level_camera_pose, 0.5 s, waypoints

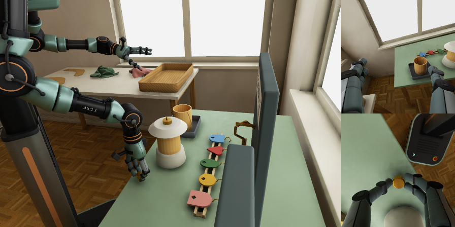R -156 546 627, 0 100 0, -66 0 75, 23, tips 0 -21 145, 12 20 146, -12 20 147. L -159 254 1163, 91 32 -25, -35 29 -89, 126, tips 0 75 145, 12 -74 147, -12 -74 147. Base. Camera 578, -4 45 89, 100 8 0
R461636407500600500434500575023t500500500i500500500m500500500 L460563541591532475465529411126t500500500i500500500m500500500 B500500500

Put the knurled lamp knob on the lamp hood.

R461636407501600500434500575003t500514496i500489497m500489497 B500499500
